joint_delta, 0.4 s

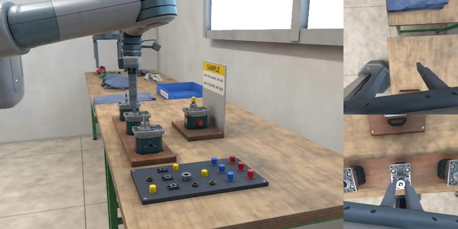R joints 101 17 -99 114 98 -80 -72, 485 3 123, -1 0 -100, -22 -98 0, 24. L joints 106 81 -89 116 -80 105 -47, 449 493 213, 0 1 -100, 99 10 0, 95. Torso joints 721. Base. Camera 310 -1114 368, 26 93 -25, 96 -27 -1

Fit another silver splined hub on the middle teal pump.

R486499491501482507503476 B500500500
